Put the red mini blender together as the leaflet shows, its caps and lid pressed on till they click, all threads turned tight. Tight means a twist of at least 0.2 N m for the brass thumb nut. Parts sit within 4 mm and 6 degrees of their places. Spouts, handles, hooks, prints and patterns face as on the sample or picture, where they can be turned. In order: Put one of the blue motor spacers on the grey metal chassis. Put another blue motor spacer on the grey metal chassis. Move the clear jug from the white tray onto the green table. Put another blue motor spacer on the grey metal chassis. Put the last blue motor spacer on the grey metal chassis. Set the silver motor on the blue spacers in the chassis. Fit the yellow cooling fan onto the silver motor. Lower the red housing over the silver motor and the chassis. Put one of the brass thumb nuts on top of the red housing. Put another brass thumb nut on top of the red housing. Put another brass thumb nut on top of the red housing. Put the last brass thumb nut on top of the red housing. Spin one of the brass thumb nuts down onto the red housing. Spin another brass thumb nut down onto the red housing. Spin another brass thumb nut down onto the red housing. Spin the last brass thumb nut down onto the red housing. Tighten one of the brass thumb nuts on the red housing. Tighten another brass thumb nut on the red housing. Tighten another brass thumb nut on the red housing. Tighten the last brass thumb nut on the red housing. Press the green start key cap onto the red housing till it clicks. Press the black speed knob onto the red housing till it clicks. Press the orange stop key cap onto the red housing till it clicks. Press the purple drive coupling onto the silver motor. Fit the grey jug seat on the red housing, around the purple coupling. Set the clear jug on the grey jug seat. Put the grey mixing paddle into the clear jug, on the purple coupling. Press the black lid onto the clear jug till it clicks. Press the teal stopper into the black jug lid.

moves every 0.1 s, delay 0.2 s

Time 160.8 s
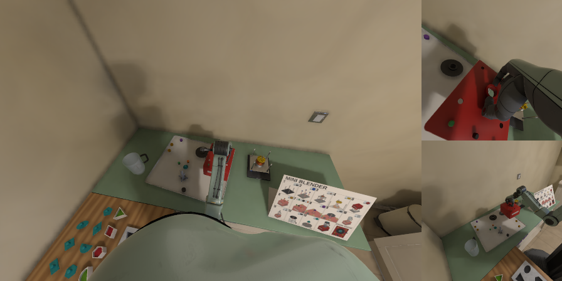C549 R519684377500600499528501596019t523529629i523582630m508554575r487551567e500664271 E471549

R549485508
R549484507500499499500
R549484507500498499500
R548485508
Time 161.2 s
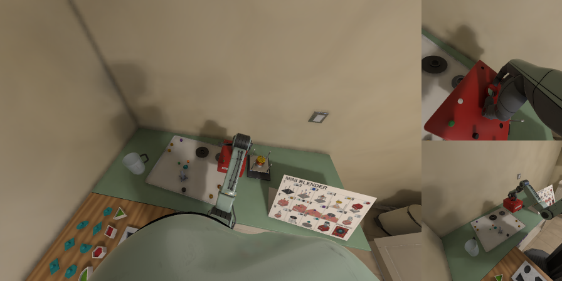C549 R541678381500600498525502597019t523529629i523582630m508554575r487551567e509660279 E471549

R548485508500498499500
R548484508
R548484508499499500500
R549485507499498500500
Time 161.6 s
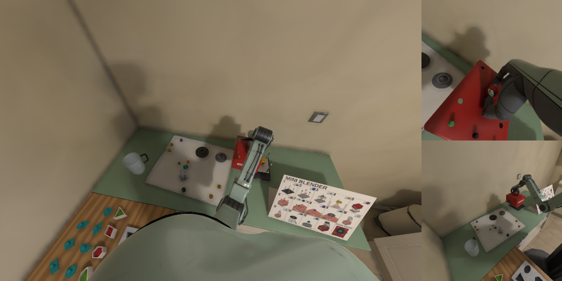C549 R562672385501600498522502598019t523529629i523582630m508554575r487551567e520654288 E471549

R548487507500498499500
R543496506
R536507506500499499500
R521518503
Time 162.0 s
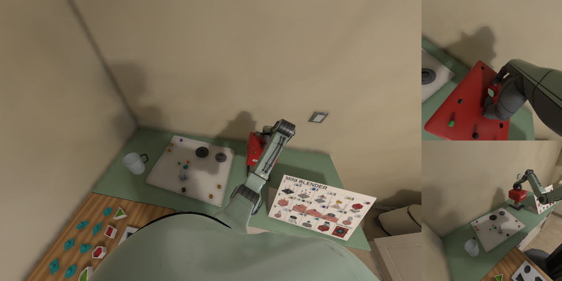C549 R584666388501600497519503598019t523529629i523582630m508554575r487551567e534644295 E471549

R508521501
R500514500
hold
hold
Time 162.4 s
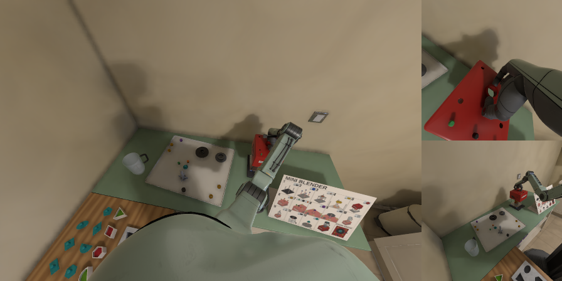C549 R592674389501600496519504598019t523529629i523582630m508554575r487551567e539640297 E471549

hold
R500506500501500500500
R500514500
R500521499
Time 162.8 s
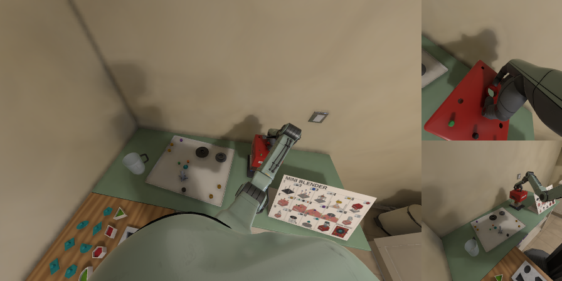C549 R592674390502600497519503598019t523529629i523582630m508554575r487551567e539641296 E471549

R500525499
R500527499
R500527500
R499526500
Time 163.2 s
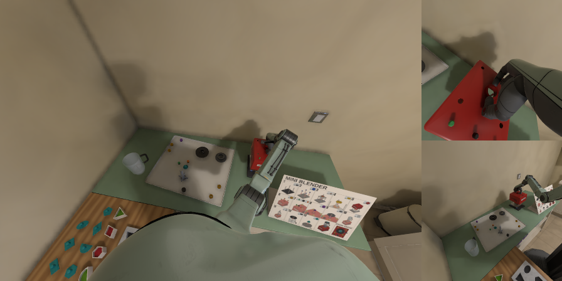C549 R592685389502600497519502598019t523529629i523582630m508554575r487551567e538642295 E471549

R499525500
R499520500
R500515499
R500513499
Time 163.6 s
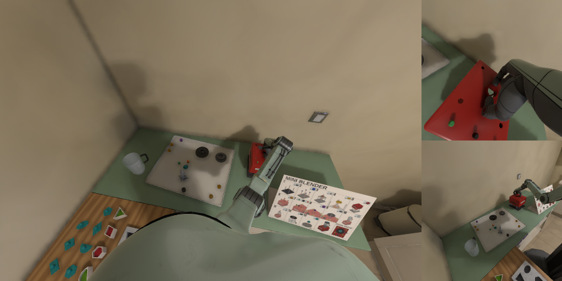C549 R592697390501600497519503598019t523529629i523582630m508554575r487551567e537644294 E471549

R500512500
R499507500
R500501500
hold
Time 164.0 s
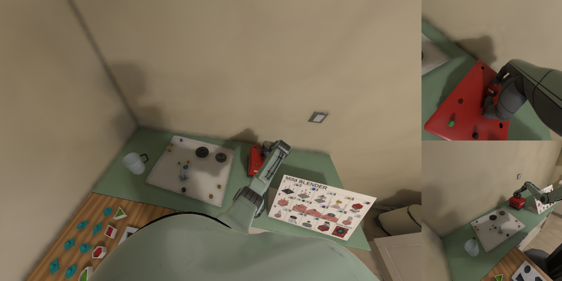C549 R592703390502600497519502598019t523529629i523582630m508554575r487551567e536644293 E471549

Rt502529486
hold
hold
R499499499499499500500
R499500499
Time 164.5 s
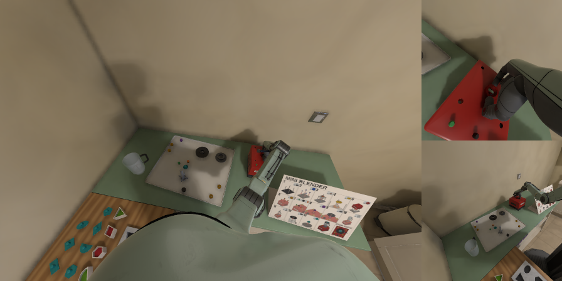C549 R592703390502600498519502598019t523529629i523582630m508554575r487551567e536644293 E471549

R499501500
R500503500
R500504500
R500504499
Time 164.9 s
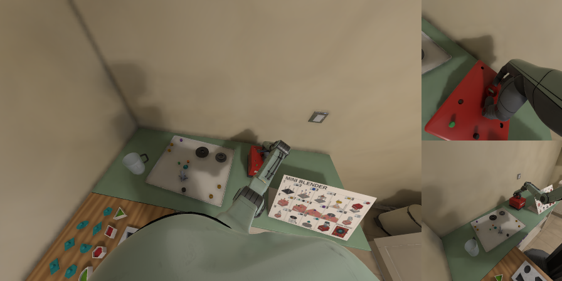C549 R592703389502600497518503598019t523530629i523582630m508554575r487551567e536644293 E471549

hold
hold
hold
hold
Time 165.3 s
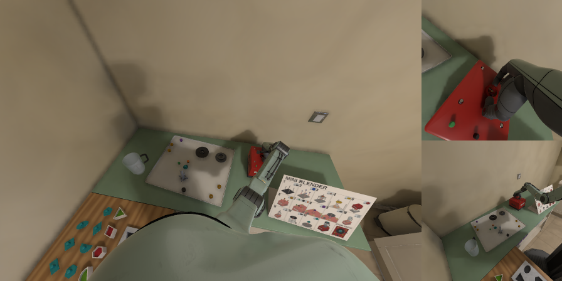C549 R592705389502600497518503598019t523530629i523582630m508554575r487551567e536644293 E471549

R500503500
R500506500
R499506499
R499504500
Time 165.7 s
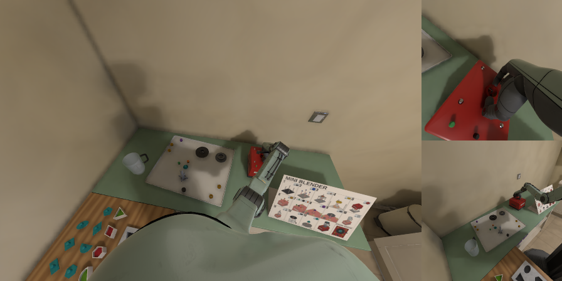C549 R592707389502600497518503598019t523530629i523582630m508554575r487551567e537644294 E471549

R500503500
R500500500
hold
hold
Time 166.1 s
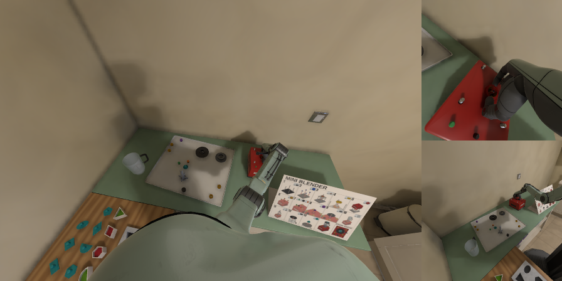C549 R592708390502600497518503598019t523530629i523582630m508554575r487551567e537644294 E471549

R500500499t501516494i503484494
Rt500501500i500499500
Rt500499500i499500500
Rt500499500i499501500
Rt500499500
Rt500499500i500501500
Rt500495499i500505499m500500501r500500501
Rt499493499i499507499m500499506r500498506
Rt499495499i499507499m500499507
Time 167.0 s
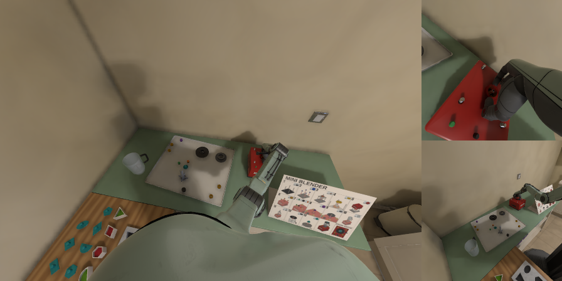C549 R592708389502600497518503598023t523527630i522584631m508554575r487551567e537644294 E471549

Rt499499500i499505500m500500507r500499506
R499495500t500502500m500500507r500499507
R499487500m500500506
R500481500i500498501m500499505r500499504
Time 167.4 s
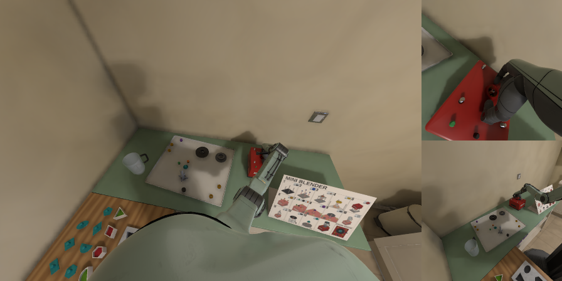C549 R592708389502600497518503598032t522522629i522592630m508553585r487549575e537644294 E471549

R500480500
R500485500i500497500r500500501
R500493500
hold
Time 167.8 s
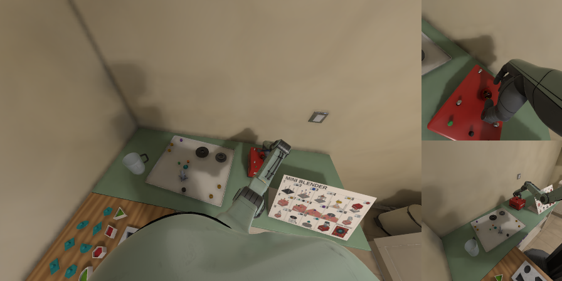C549 R592701389502600497518503598029t522523629i522591631m508552589r487548579e536644293 E471549

hold
hold
R500499500t500498505i500504507m499500505
Rt501489514i502515516m498506526
Rt500476519i504527518m498534551
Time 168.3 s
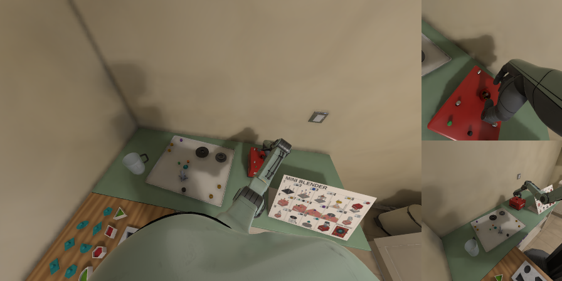C549 R592700389502600497518503598029t522523629i522590631m508552590r487548580e536644293 E471549

Rt499469513i508525511m501563551
Ri506514503m501559530
Rt498489499i505508499m501541507
R500500500t498496499i502504499m501518500
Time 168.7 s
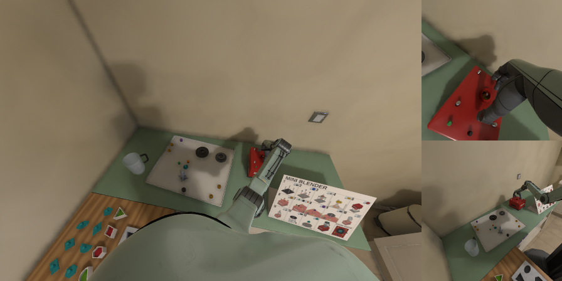C549 R592700389502600497518503598096t522494649i528620650m507598648r487548580e537644294 E471549

hold
hold
R500493500t500507501i500495501m500495500
R499486500t500511501i500491501m500491500
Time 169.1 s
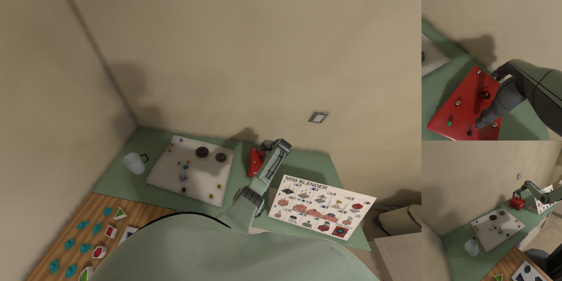C549 R592700389502600497518503598115t520487648i531625649m508626650r487548580e537644294 E471549

R495479498500499500500t500511500i500490500m500489500
R489478494500498500500t500510500i500490500m500489500
R481486489500496500500t500510500i500490500m500490500
R474498485500495500500t500510500i500490500m500490500
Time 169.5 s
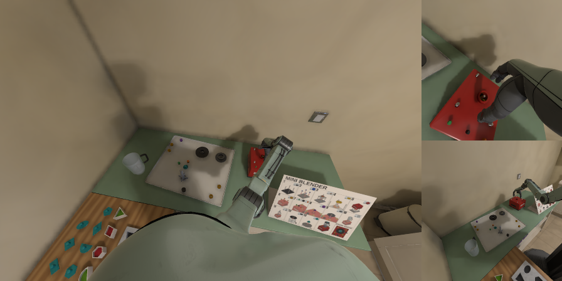C549 R590693389502600497517503599096t520499649i530614650m508615650r487548580e536644293 E471549

R471507484500494500500t500511500i500490500m500489500
R470512484500494501500t500511500i500490500m500489500
R471514484500494501500t500510500i500489500m500489500
R471514484500494501500t500510500i500489500m500489500
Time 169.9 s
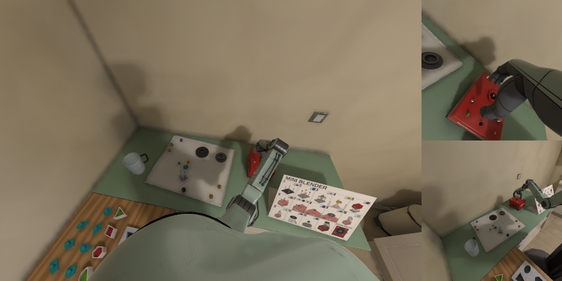C549 R580692383503600498509502600070t520512649i530601650m508602650r487548580e530651287 E471549

R471513484500494501500t500509500i500489500m500489500
R471512484499494501500t500509500i500489500m500489500
R472512484500494501500t500509500i500494500m500495500
R472513484500494501500t500502500i500495500m500495500
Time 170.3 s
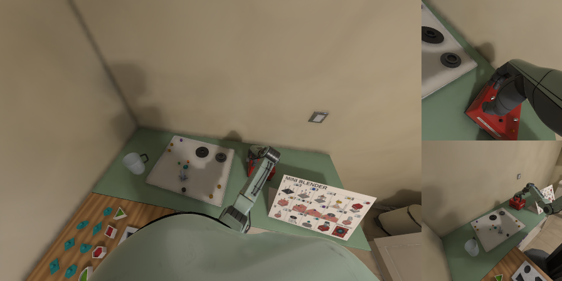C549 R567698375502600498500502600044t520524649i530587650m508587650r487548580e522658279 E471549

R472513484500495501500t500503500
R471512485500495501500t500502499i500497499m500498499
R471513484500494500500t501511497i500494498m500495498r500500497
R472513484500494500500t500501500i500501500m500500501r499500500
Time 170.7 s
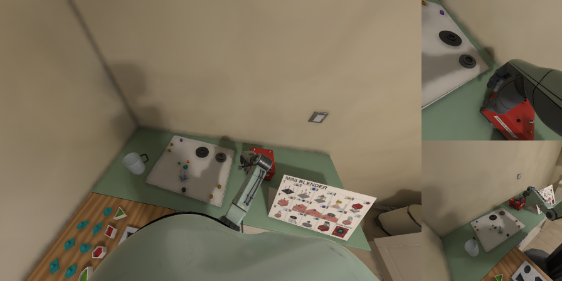C549 R552704368501600499491501600031t520530649i530580650m508581650r487548580e513664268 E471549

R472513484500494501500t500503500i500499500m500498500r500500499
R471512485500494501500t499496502i500503501m500502501r500500502
R471513484500494501500
R472513484500494501500r500500501
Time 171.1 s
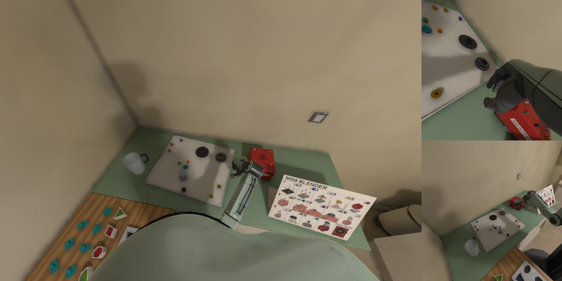C549 R542709361501600499483501598025t520534648i530579649m508579649r486548579e507666262 E471549

R472512484500494501500t500499500
R472512484500494501500
R471513484500495501500
R472513485500495501500
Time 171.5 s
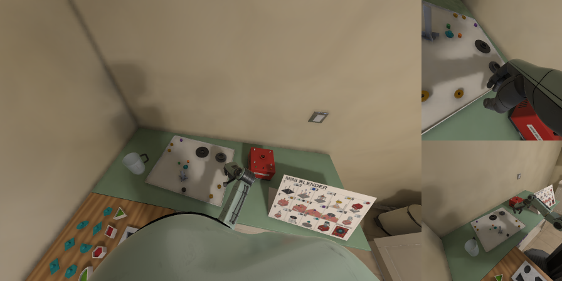C549 R529715354501600500474500596030t520532649i530580650m508580650r486548580e501668253 E471549

R475513486500495501500
R480513488500496501500
R488513493500497500500
R495512498
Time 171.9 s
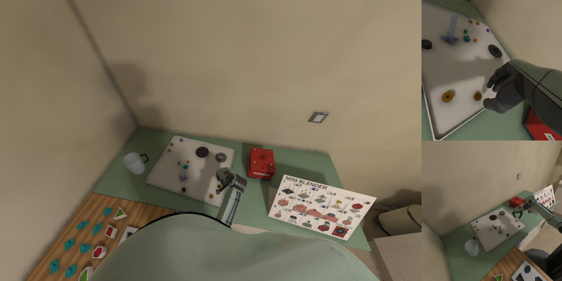C549 R517721348500600500467500594030t520532649i530580650m508580650r486548580e496669244 E471549

R499508499
R500503500
R500500500
hold
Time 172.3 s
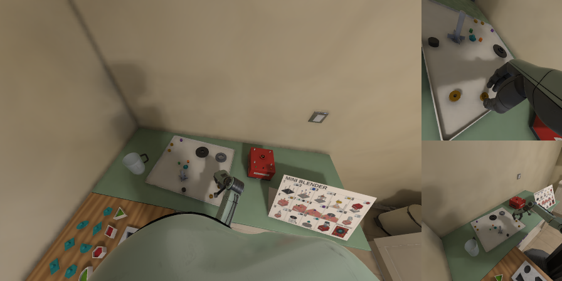C549 R515725346500600500465500594030t520532649i530580650m508580650r486548580e495669242 E471549

R500501500
R500507501
R500513501
R500515501
R500514501
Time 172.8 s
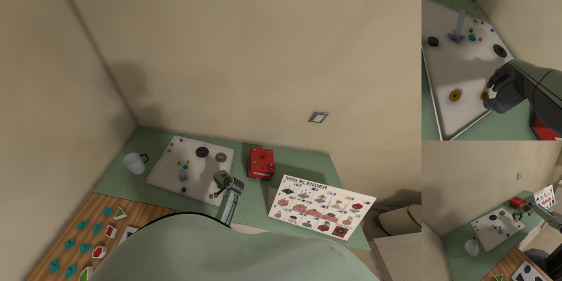C549 R515726347500600500465500594030t520532649i530580650m508580650r486548580e495669242 E471549

R500512500
R500509500
R500505500501501500500
hold
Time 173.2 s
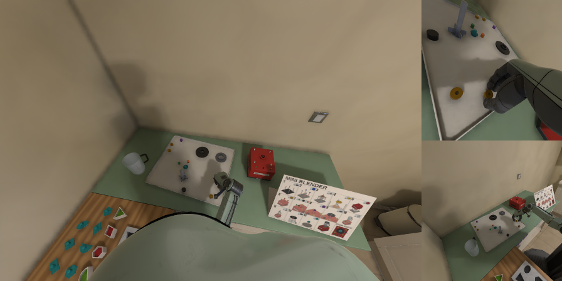C549 R515732347500600500465500594030t520532649i530580650m508580650r486548580e495669242 E471549

hold
hold
Rt500504500i500497500m500497500
Rt500506500i500495500m500495500
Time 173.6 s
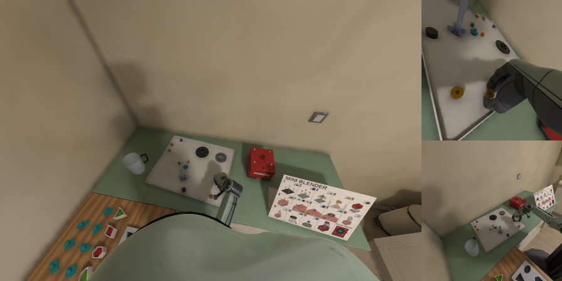C549 R515734347500600500466500594030t519532649i530580650m508580650r486548580e495669242 E471549

Ri500495500m500495500
Rt500505500i500495500m500495500
Rt500501500i500499500m500499500
Rt501507498i500497499m500498499r500500499
Rt501513496i499495498m500496498r500500496
